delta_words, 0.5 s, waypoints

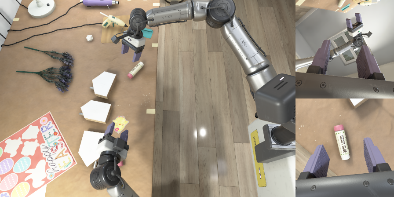R -143 792 592, -31 88 -36, -73 2 68, 64. L -169 734 208, 9 36 93, -71 -63 31, 50. Camera 1676, -7 91 41, 100 8 0

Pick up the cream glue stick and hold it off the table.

R left 13 down 32 near 4 tipnear 2 ccw 4 tipleft 3 L left 8 up 4 away 10 tipaway 7 cw 2 tipleft 7
